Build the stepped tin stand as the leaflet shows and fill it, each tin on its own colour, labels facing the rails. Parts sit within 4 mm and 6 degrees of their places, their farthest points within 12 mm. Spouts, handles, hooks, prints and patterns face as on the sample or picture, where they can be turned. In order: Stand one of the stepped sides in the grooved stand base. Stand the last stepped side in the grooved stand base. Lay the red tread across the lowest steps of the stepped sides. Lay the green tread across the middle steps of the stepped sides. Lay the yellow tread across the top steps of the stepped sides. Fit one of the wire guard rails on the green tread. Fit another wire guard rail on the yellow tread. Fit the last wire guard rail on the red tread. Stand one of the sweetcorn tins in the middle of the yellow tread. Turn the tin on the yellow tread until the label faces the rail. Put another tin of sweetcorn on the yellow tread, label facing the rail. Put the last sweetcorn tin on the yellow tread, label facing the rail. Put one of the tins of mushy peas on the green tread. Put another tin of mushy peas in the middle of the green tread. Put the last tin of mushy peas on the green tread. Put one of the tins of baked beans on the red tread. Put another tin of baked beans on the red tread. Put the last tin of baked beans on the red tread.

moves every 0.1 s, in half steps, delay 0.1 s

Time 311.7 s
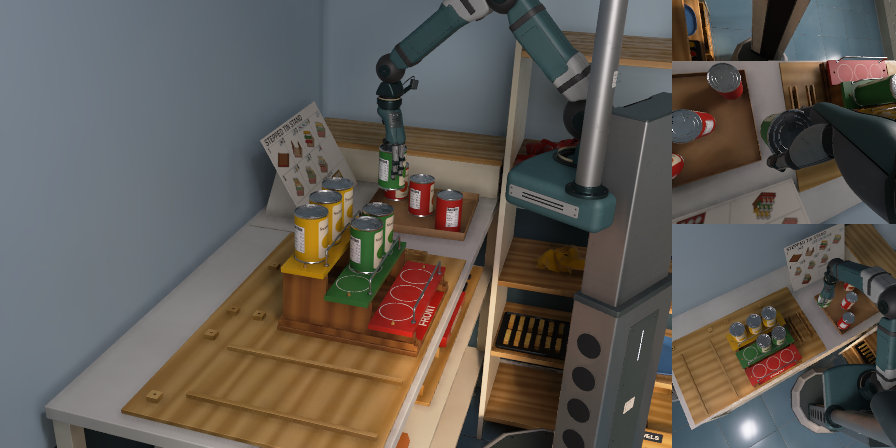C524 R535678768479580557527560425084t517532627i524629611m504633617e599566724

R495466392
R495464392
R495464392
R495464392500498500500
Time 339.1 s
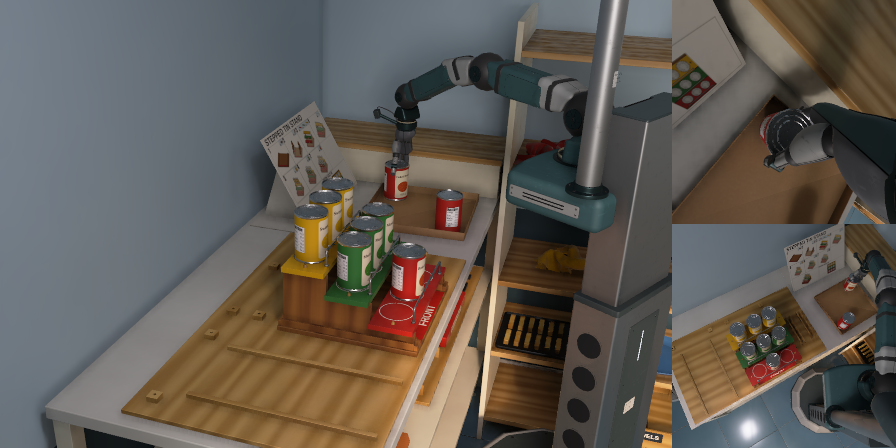C524 R548719834480580444527560575086t520530627i524630611m504634618e599625772

R500486500
R501466498
R499436497
R500414489
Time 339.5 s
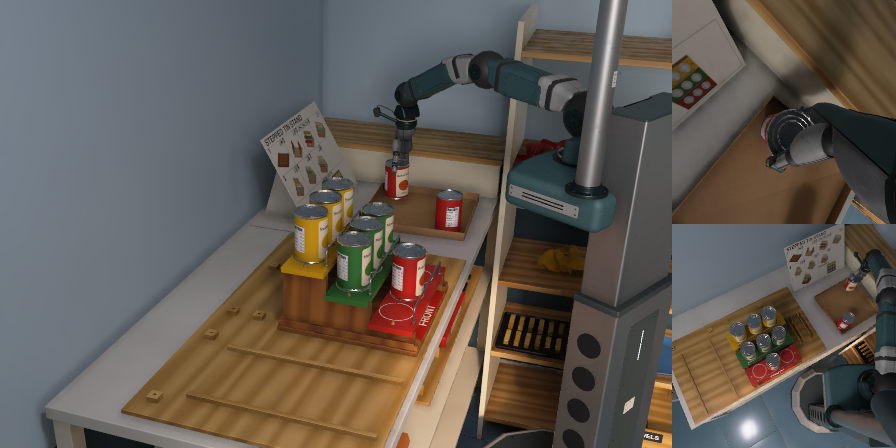C524 R547715833480580443527560575086t518531627i524630611m504634618e599620771

R501416461500496500500
R503432430500492500500
R504452402500488500500
R504466391500488500500
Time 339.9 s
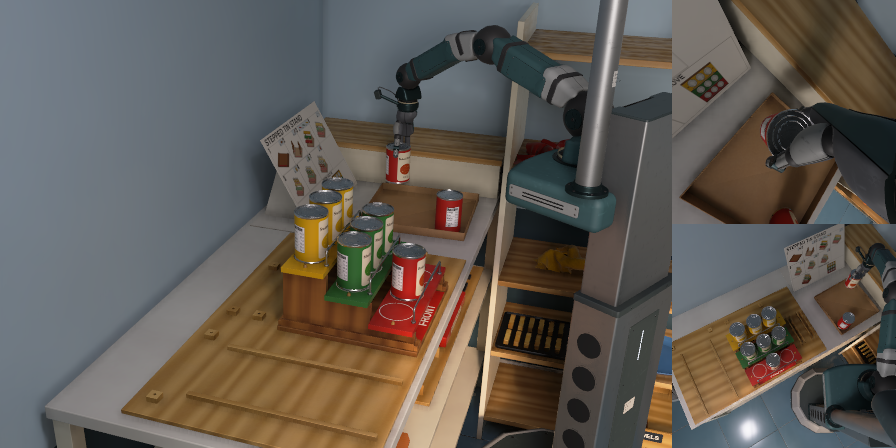C524 R548700823482580443524560576086t518531627i524630611m504634618e600598764

R503474389500488500500
R503476389500486500500
R504476387500486500500
R504476387498488499500
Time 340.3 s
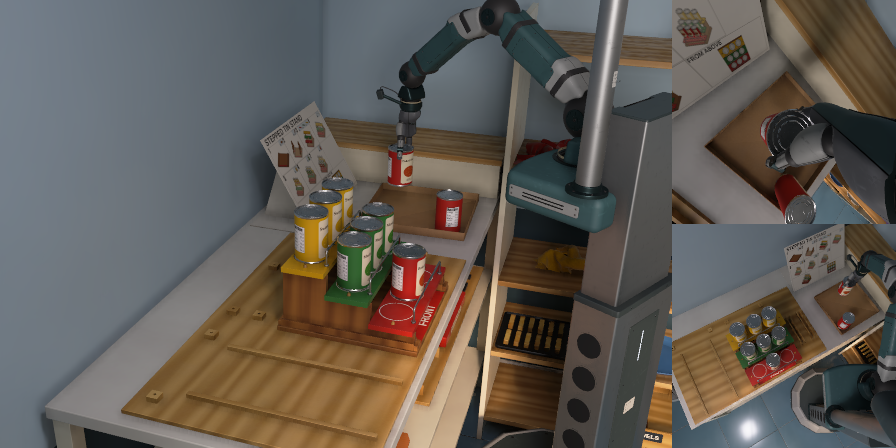C524 R548695799487580441517560578086t517531627i524630611m504634618e601581751

R504476387498488499500
R505476389500488500500
R505476389500486500500
R503476389500486500500
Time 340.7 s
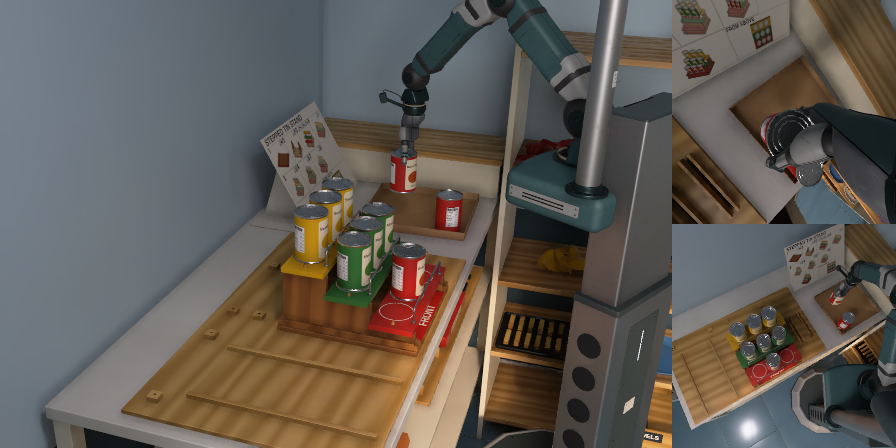C524 R549690776492580441510560579086t517531627i524630611m504634618e603570738

R503476389500488500500
R504476387498488499500
R503474389498488499500
R503474389500488500500
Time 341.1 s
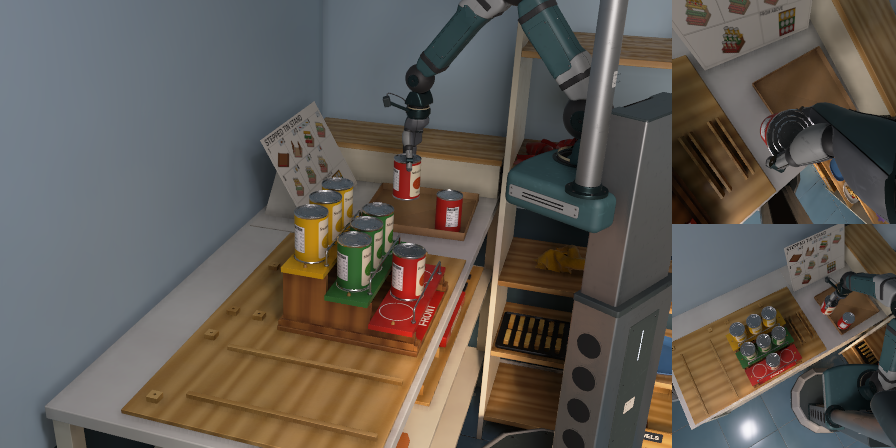C524 R550686752498580440503560580086t517531627i524630611m504634618e606562725

R503476389500488500500
R503476389500486500500
R501476388500486500500
R501476388500488500500
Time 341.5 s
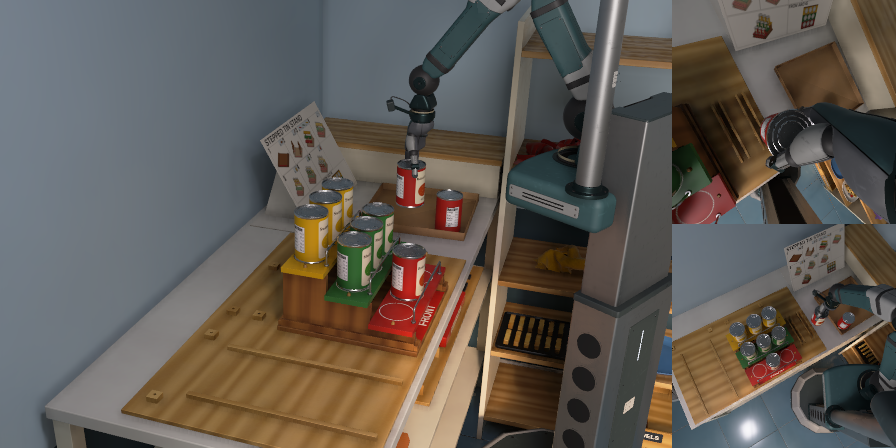C524 R551681728503580440495560580086t517531627i524630611m504634618e611556713

R501474388500488500500
R501474388500488500500
R501476388501488498500
R501476388501488498500
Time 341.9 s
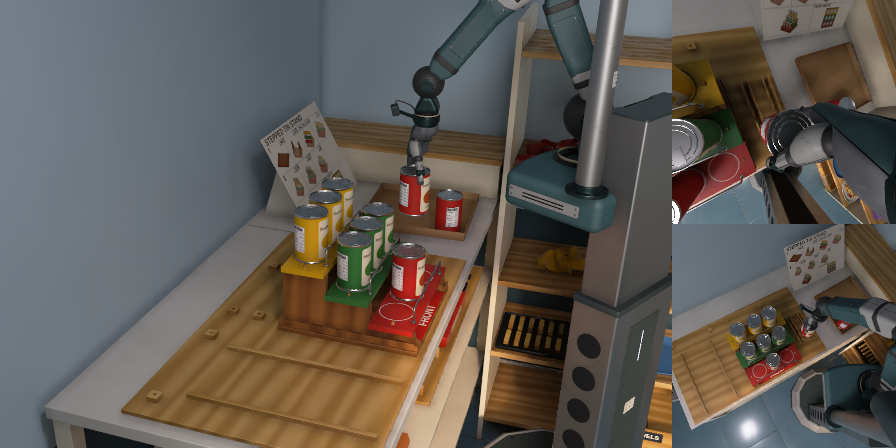C524 R551677704509580441488560579086t517531627i524630611m504634618e616554704

R501476388500488500500
R501478388500488500500
R502494397500488500500
R500516411500490500500
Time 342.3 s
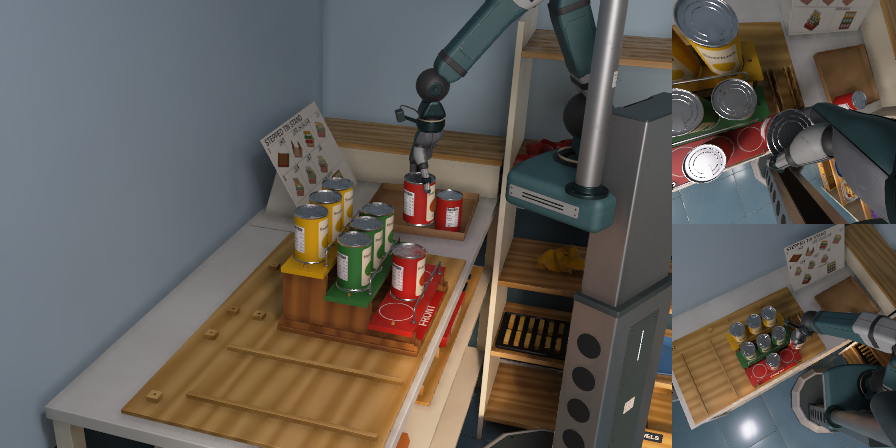C524 R552673681515580442481560578086t517531627i524630611m504634618e617553697

R498544443500494500500
R497564475
R498570495
R498560499499500502500
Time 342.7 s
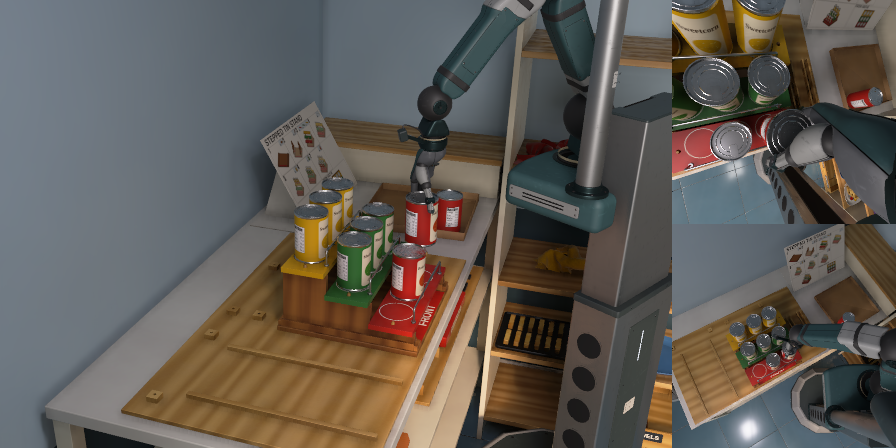C524 R552683670517580442478560577086t517531627i524630611m504634618e608557692

R500534500
hold
R501498503
R499496502500500500500
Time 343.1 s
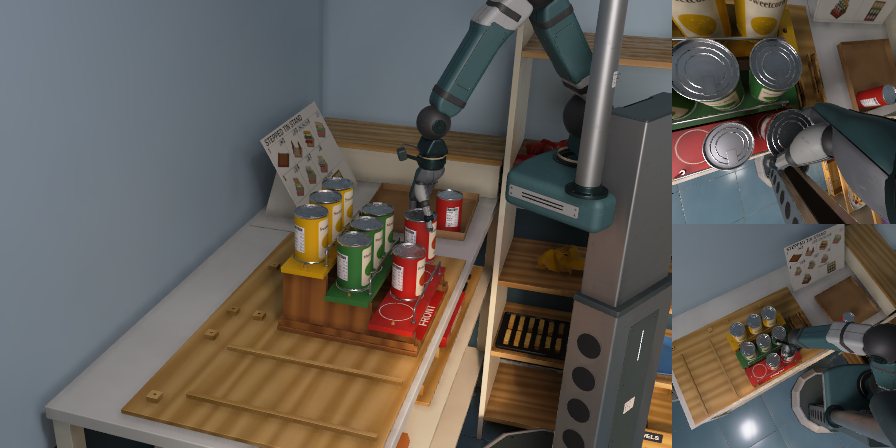C524 R552690670517580442478560577086t517531627i524630611m504634618e604559691

hold
hold
R499498497500504500500
R495500496499508502500
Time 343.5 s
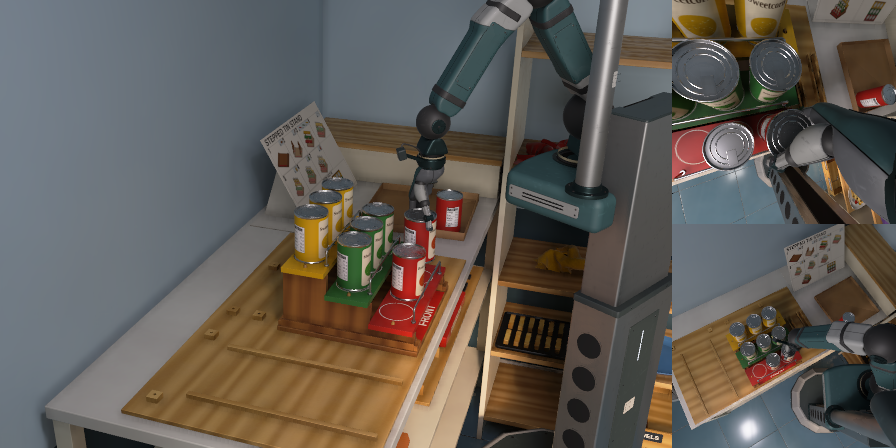C524 R552690670517580442478560577086t517531627i524630611m504634618e604559691

R495510496501508503500
R497522497
R499534497500502500500
R500538500
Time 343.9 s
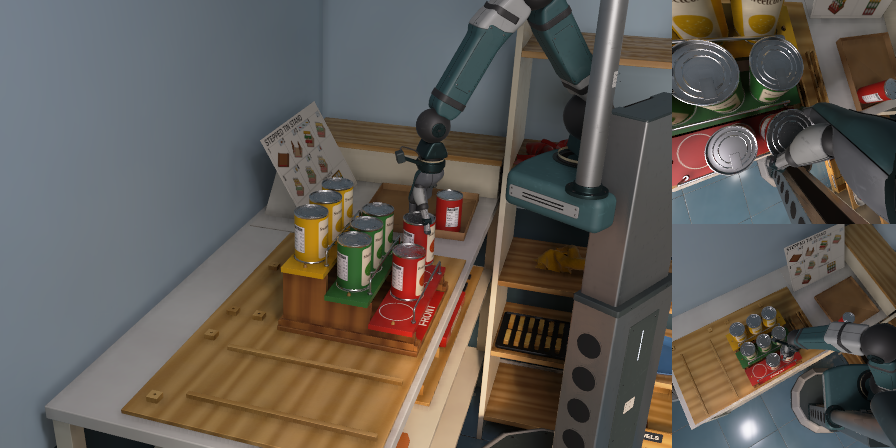C524 R551693669514580441481560578086t517531627i524630611m504634618e601562690

R500536500
R501528503
R501518503
R501512503
